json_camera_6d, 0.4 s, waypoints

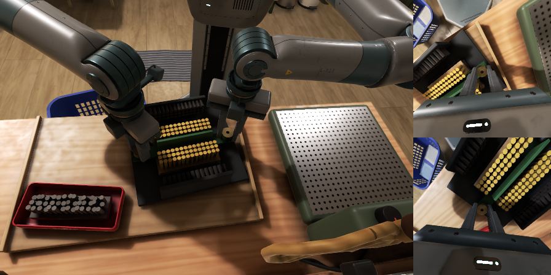R -164 33 581, -10 52 85, 73 62 -30, 29. L 55 -9 632, -10 52 85, 97 23 -3, 29. Base. Camera 590, 10 -52 -85
{"right": {"position": [-0.164, 0.033, 0.581], "rotation": [0.679, -0.587, 0.440, 0.727, 0.618, -0.297], "gripper": 0.029}, "left": {"position": [0.055, -0.009, 0.632], "rotation": [0.216, -0.818, 0.533, 0.971, 0.235, -0.033], "gripper": 0.029}, "base": [0.000, 0.000, 0.000]}

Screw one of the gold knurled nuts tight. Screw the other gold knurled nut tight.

{"right": {"position": [-0.165, 0.034, 0.580], "rotation": [0.916, -0.287, 0.280, 0.389, 0.803, -0.451], "gripper": 0.000}, "left": {"position": [0.056, -0.010, 0.634], "rotation": [0.585, -0.658, 0.475, 0.805, 0.541, -0.242], "gripper": 0.001}, "base": [0.000, 0.000, 0.000]}
